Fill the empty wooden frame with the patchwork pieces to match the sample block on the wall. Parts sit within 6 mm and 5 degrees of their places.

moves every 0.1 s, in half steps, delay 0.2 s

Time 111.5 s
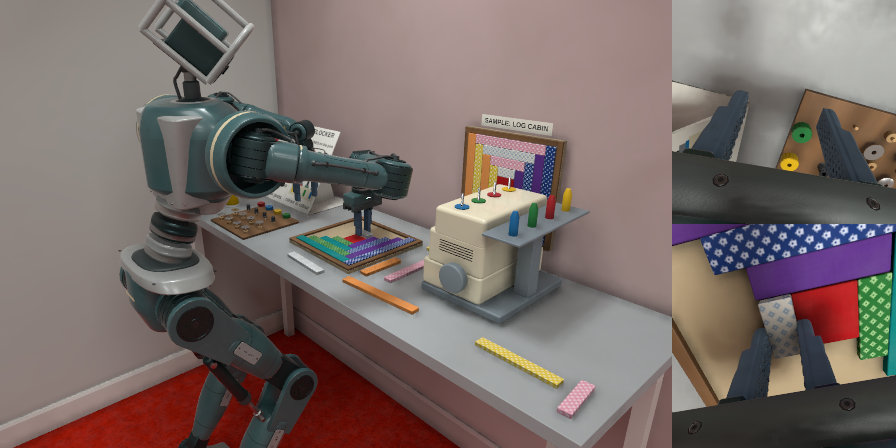C521 R514646606499600499421499439023e527581532 L471631650500600500426500433059e403561678

hold
hold
hold
R501500498500500500511
hold
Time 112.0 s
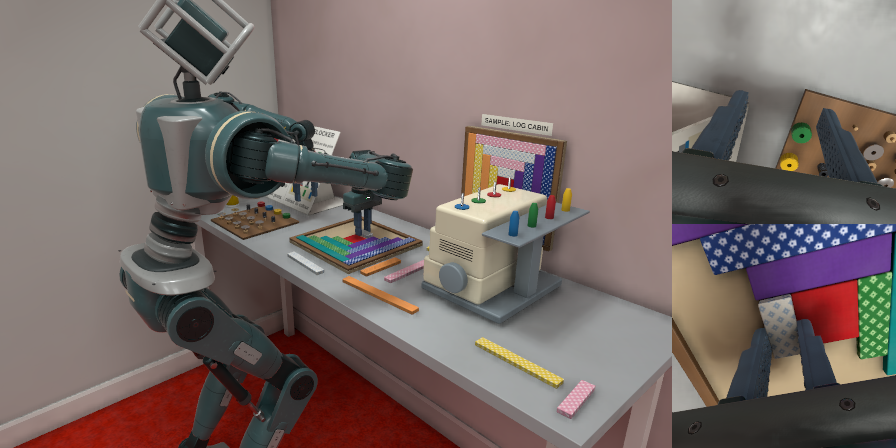C521 R514646606499600500421499439023e527581532 L471631650500600500426500433059e403561678

hold
hold
R499496502
R499484502
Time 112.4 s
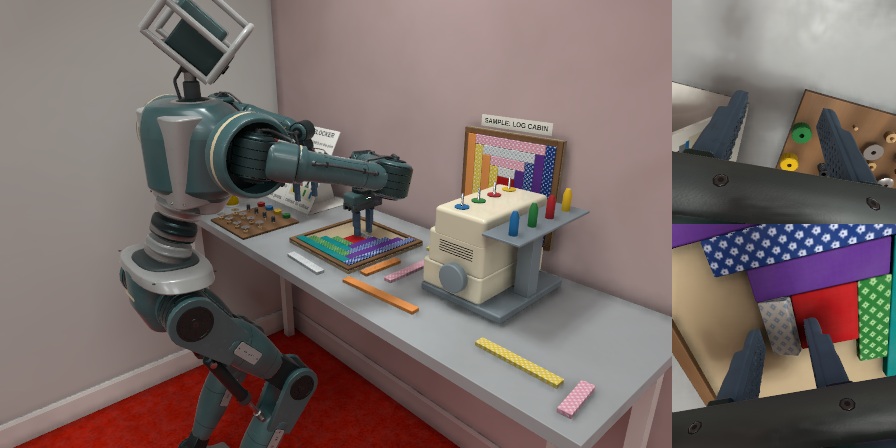C521 R514646606499600500421499439034e527581532 L471631650500600500426500433059e403561678

R500470494500504500500
R506466470500510500500
R512468444500518500500
R514476419500528500500
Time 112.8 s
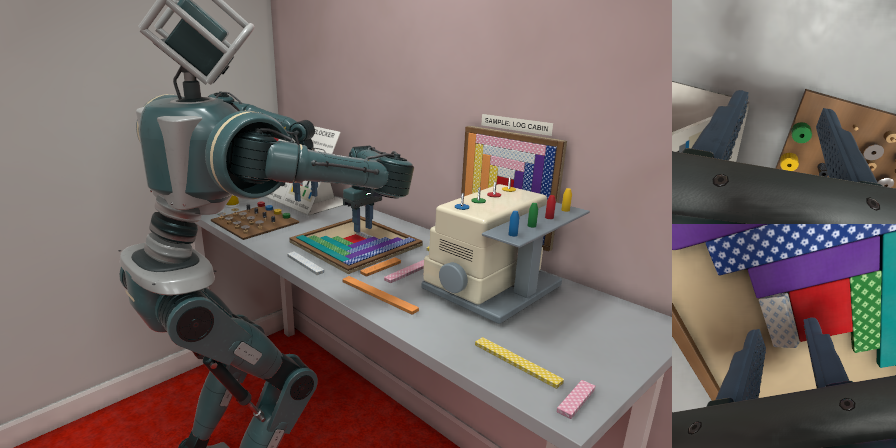C521 R514641603499600500419499441034e529579529 L471631650500600500426500433059e403561678

R511486401500536500500
R509492389500542500500
R509494385500546500500
R507496382499548502500e485480379
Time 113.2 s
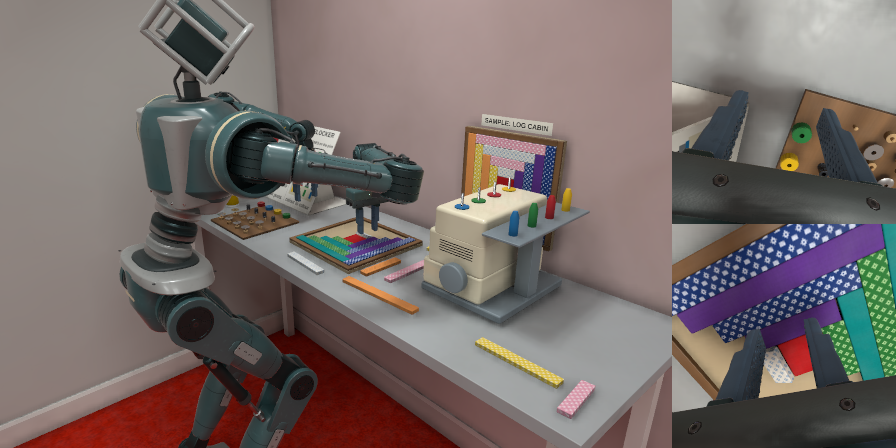C521 R517637583499600500407500463034e531577508 L471631650500600500426500433059e403561678

R506496379499548502500
R506494381500548500500
R506492381500550500500
R505490383499550502500
